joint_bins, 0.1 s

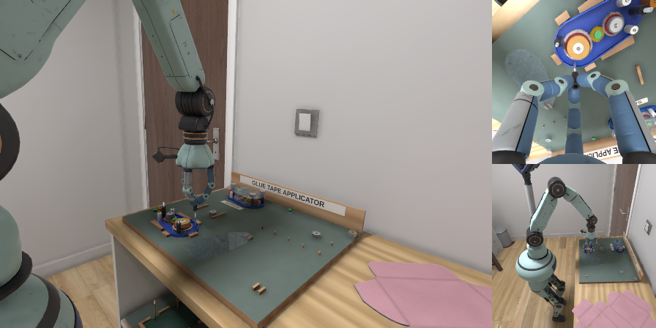R joints -16 23 118 -2 34 -10, 403 117 105, -1 0 -100, 88 47 0, 6, tips 0 -9 146, 11 6 146, -9 6 146. Torso joints 303. Base. Camera 15 -418 357, 72 66 -23, 68 -73 4

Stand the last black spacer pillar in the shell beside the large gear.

128 129 128 128 127 128 0 128 128 128 128 128 128 128 128 128 128 128 128 128
